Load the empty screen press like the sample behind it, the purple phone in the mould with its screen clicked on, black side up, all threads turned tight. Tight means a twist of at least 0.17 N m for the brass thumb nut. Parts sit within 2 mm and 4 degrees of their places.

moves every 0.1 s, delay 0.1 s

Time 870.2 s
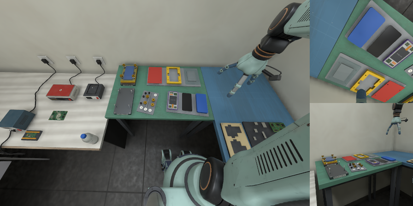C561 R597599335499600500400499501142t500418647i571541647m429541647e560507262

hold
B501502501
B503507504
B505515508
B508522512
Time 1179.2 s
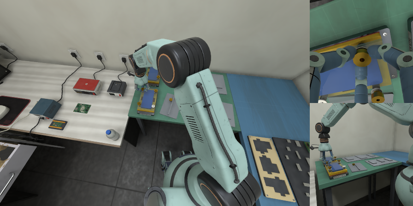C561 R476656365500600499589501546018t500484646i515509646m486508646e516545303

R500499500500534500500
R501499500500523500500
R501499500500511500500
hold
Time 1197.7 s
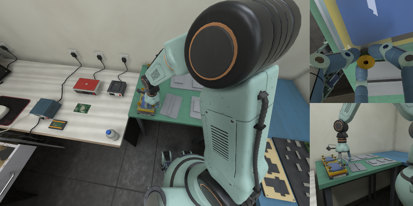C561 R495655330500600500588501547017t500490646i517509646m484510646e526523286

R500500503500558500500
R501500503500558500500
R502500502500557500500
R502500502500554500500
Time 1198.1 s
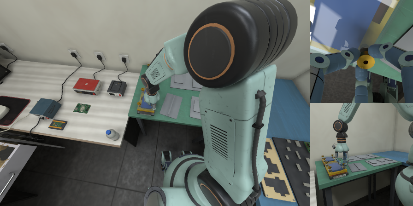C561 R495655332500600500589500454017t500489646i517509646m484510646e526524287

R502500501500534500500
R501500500500512500500
Ri481497491
hold
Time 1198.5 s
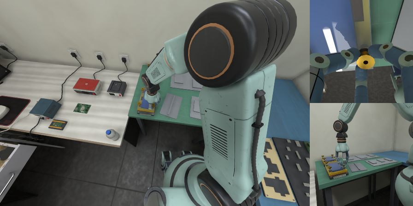C561 R495655332500600500571500429017t500490646i517509646m483510646e527524287

R501500499500499500500t500504498i486496494m515495493
R503500497500493500500t500501499i495499498m505498498
R504500495500484500500t500499500i501501500m499501500
R504500496500467500500t500498500i503502500m498503500
R503500497500450499500t500498499i504504500m497505500
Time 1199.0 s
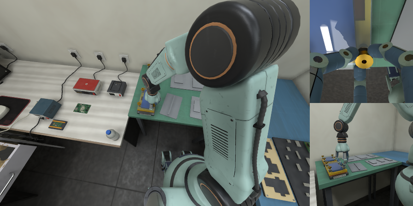C561 R496655332499600500578500438019t500486646i518508646m482507646e527524286

R502500498500443499500i503503500
R501500498499442500500i499500500m499501500
R501500499499442500500m502499500
R501500499500441500500
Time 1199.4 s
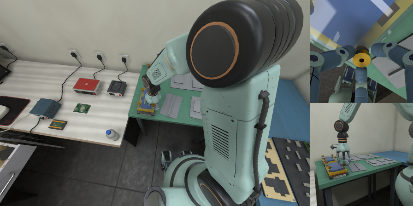C561 R496655331500600499599500511027t500482647i521512646m480512646e527523286

R501500499500441500500t500503498
R501500500500441500500
R500500501500442500500t500504498
R500500501500443500500
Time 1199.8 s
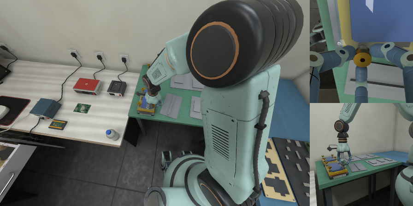C561 R496655331500600499546501589024t500483646i519510646m482511646e527523286

R500500500500442500500
R501500500500442500500t500504499
R501500501500442500500
R500500501500442500500
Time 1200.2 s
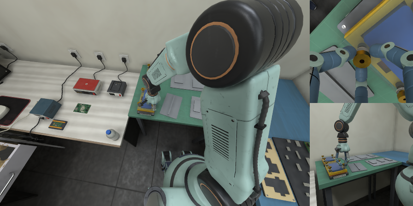C561 R496655331500600499462501592023t500484646i519510646m482511646e527523286

R500500501500442500500
R500500501500442500500
R500500501500442500500
R499500501500442500500
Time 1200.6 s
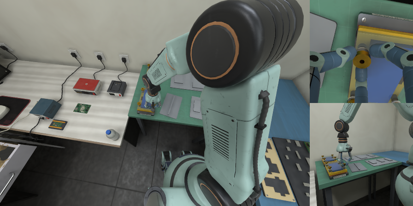C561 R496655331500600499405500530023t500484646i519510646m482511646e527523286

R499500501500442500500m501500500
R499500501500442500500
R498500501500442500500t500504499
R498500501500442501500
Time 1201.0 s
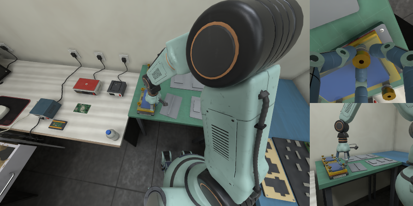C561 R496655331500600499415500447023t500484646i519510646m481511646e527523286

R498500500500442501500
R499500499501445500500t500505498
R499501499501458500500
R499501499500475500500t500502499i497499500m503498500
